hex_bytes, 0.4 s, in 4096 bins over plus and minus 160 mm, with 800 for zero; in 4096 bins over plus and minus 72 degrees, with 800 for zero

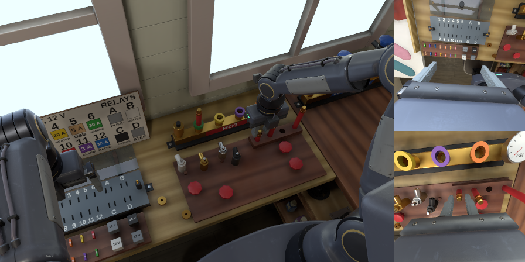R 199 812 508, 1 100 0, 94 -1 34, 28. L -252 606 225, 0 100 0, 94 0 35, 110. Base. Camera 884, 1 85 53, 100 -1 0

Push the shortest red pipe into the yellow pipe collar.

7FF7FF822800800800FF8800800800800800800000800800800
